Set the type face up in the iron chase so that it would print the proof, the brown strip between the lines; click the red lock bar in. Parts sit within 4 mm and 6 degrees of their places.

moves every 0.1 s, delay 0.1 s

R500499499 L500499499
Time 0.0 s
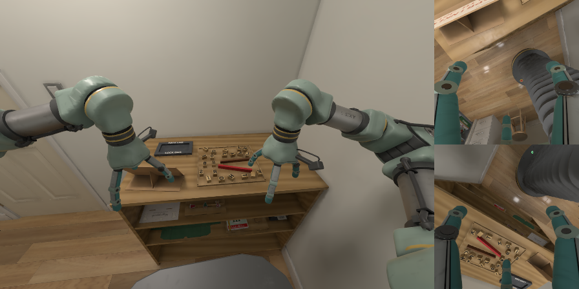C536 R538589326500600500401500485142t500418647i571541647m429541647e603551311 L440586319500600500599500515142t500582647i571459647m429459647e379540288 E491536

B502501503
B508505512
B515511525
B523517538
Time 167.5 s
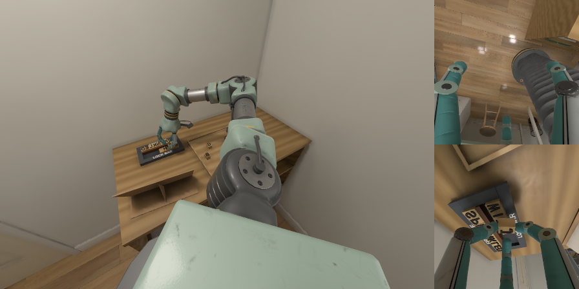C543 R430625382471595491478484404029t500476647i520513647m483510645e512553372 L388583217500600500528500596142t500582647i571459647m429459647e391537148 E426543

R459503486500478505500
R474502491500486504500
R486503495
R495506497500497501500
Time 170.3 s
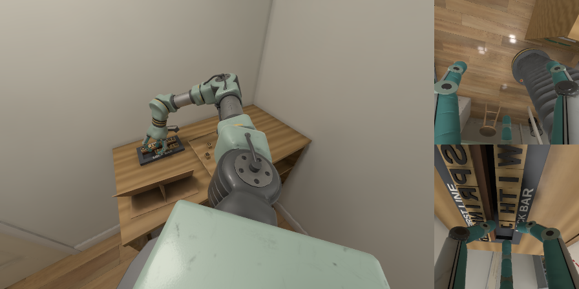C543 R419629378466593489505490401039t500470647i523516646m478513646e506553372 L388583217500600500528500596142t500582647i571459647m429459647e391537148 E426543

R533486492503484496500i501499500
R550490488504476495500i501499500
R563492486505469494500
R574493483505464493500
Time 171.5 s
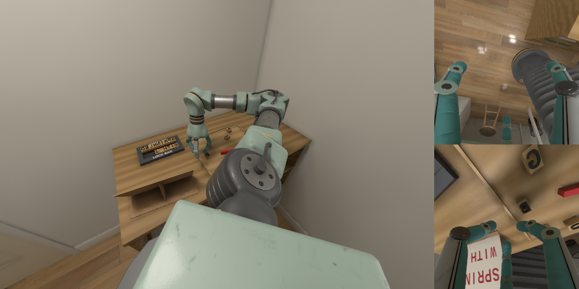C543 R481624364501597478589489455040t500471647i524514646m476514646e551565360 L388583217500600500528500596142t500582647i571459647m429459647e391537148 E426543

R582498481492459496500
R574498483492463497500e537481474
R563499485492469497500
R546501489493477498500
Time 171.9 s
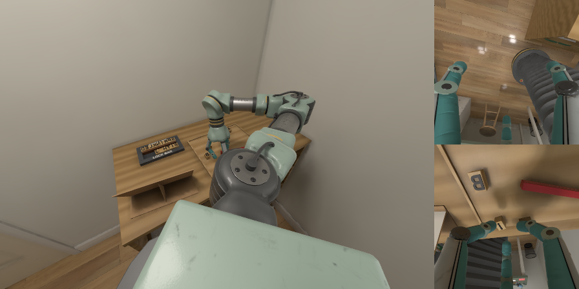C543 R506624359515595473599483497040t500471647i524514646m476514646e565560351 L388583217500600500528500596142t500582647i571459647m429459647e391537148 E426543

R531504493495484498500
R517507496
R508509498
R503509498
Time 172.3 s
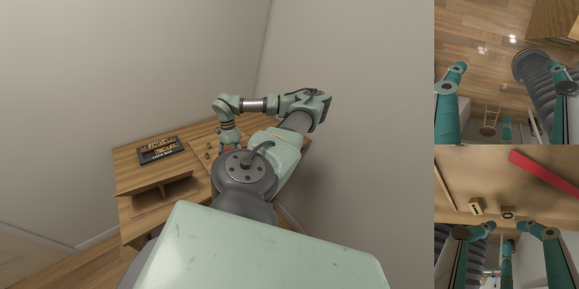C543 R516625357522593472597482515040t500471647i524514646m476514646e568557348 L388583217500600500528500596142t500582647i571459647m429459647e391537148 E426543

R501508499
R501506499
R501505499
hold
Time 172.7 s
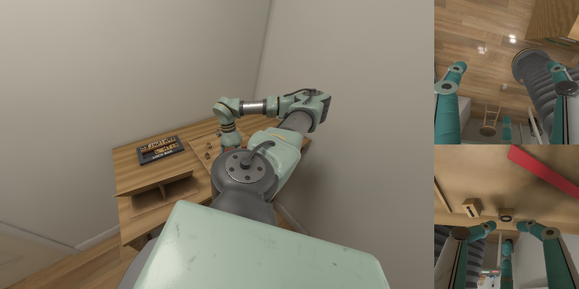C543 R517628356522593472597482516040t500471647i524514646m476514646e568558348 L388583217500600500528500596142t500582647i571459647m429459647e391537148 E426543

hold
hold
hold
R500505499500501501500
R499510499e498510501
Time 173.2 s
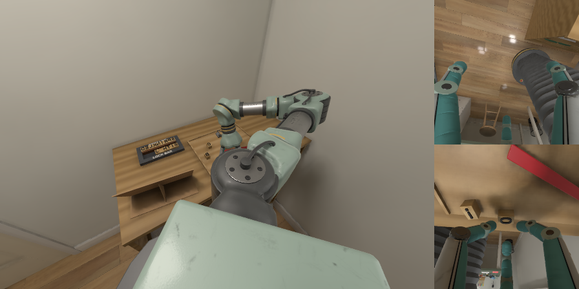C543 R517629356522593472597482516040t500471647i524514646m476514646e568558349 L388583217500600500528500596142t500582647i571459647m429459647e391537148 E426543

R499513499e497510502
R499511499500501500500
hold
hold
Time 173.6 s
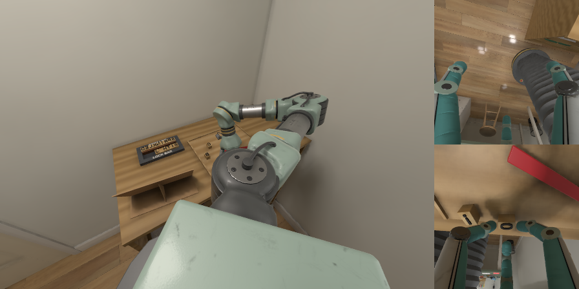C543 R516633357521593471597482515040t500471647i524514646m476514646e567560349 L388583217500600500528500596142t500582647i571459647m429459647e391537148 E426543

R501500499
Rt500505499i497498500m503498500
R501499499t500506499i496497500m504498500
Rt500505500m504497500
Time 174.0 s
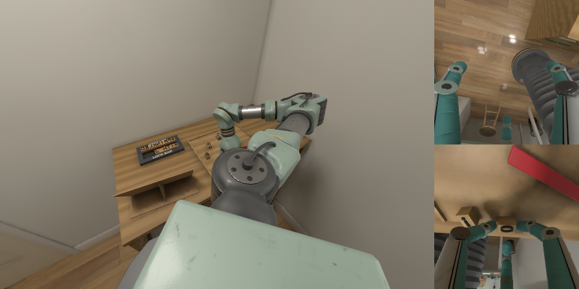C543 R516633357521593471597482515037t500474647i523514646m477513646e567560349 L388583217500600500528500596142t500582647i571459647m429459647e391537148 E426543

Rt500499500i501500500m504497500
Rt500502499i497498499m502499499
Rm502499499
R501497499t500504499i496497499
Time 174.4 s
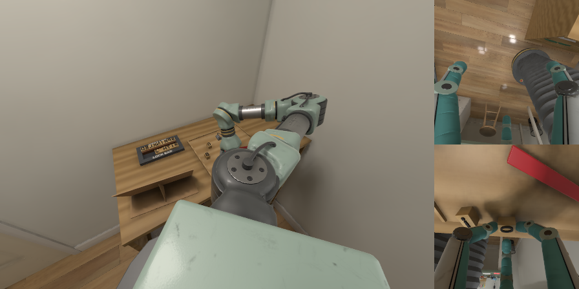C543 R516633357521593471597482515032t500475646i522513647m481511646e567560349 L388583217500600500528500596142t500582647i571459647m429459647e391537148 E426543

R501491499
R501484499
R501479498
R501476498
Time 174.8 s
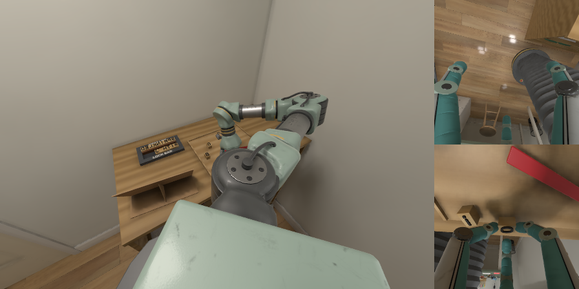C543 R516631357521593471597482515030t500476646i521513647m482511646e568559348 L388582217500600500528500596142t500582647i571459647m429459647e391537148 E426543

R500481499
hold
hold
hold
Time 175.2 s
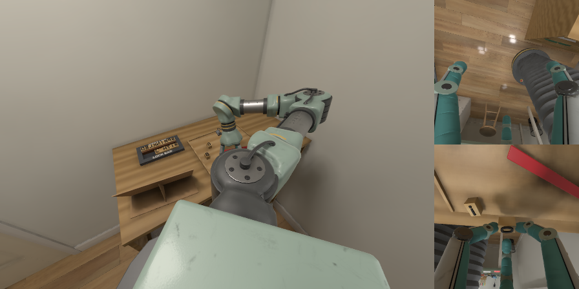C543 R516626357521593471597482515030t500476646i521513647m482511646e568557348 L388583217500600500528500596142t500582647i571459647m429459647e391537148 E426543

hold
R492497500501496501500
R482496502501492502500e484502513
R465495505502485503500i498496499e472504523
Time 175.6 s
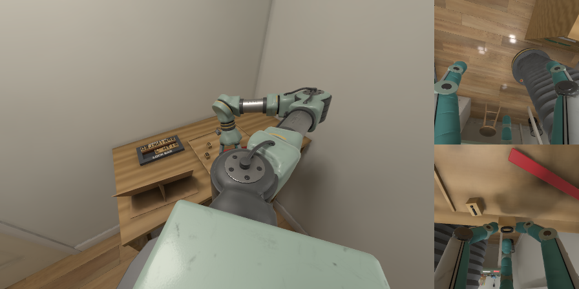C543 R514625357522594472597483518030t500476646i521513647m482511646e566557350 L388582217500600500528500596142t500582647i571459647m429459647e390537148 E426543

R450494508502480504500e457503532
R436494511503474504500e442501539
R427495513503470505500
R421495513503468504500
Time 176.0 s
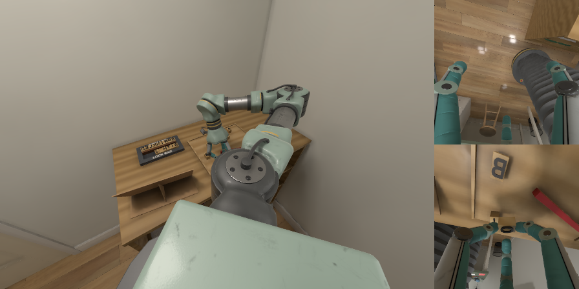C543 R496624361524595480590486541030t500476646i521513647m482511646e551557360 L388583217500600500528500596142t500582647i571459647m429459647e391537148 E426543

R419496513503467504500
R419497513503466503500
R418498513503466502500
R418499513503466501500e413500515
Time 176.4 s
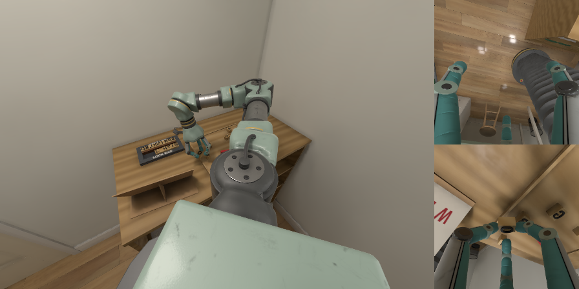C543 R471623366526596492570487570030t500476646i521513647m482511646e526557370 L388583217500600500528500596142t500582647i571459647m429459647e391537148 E426543

R418500513502466500500e411498508 Le500499501
R418501513502466499500
R419501514503466497500
R420501514503466496500
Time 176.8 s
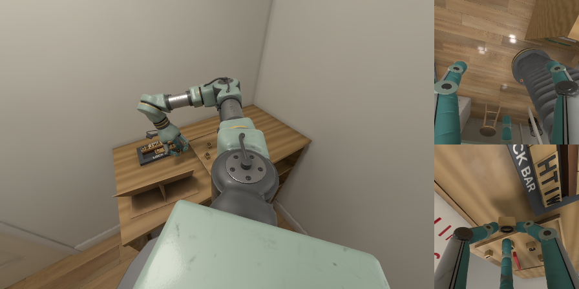C543 R446624371528596504540485590030t500476646i521513647m482511646e499556372 L388583217500600500528500596142t500582647i571459647m429459647e391537148 E426543

R423502513502468496500
R431503511502471496500
R441503509501475496500
R457503506501482497500
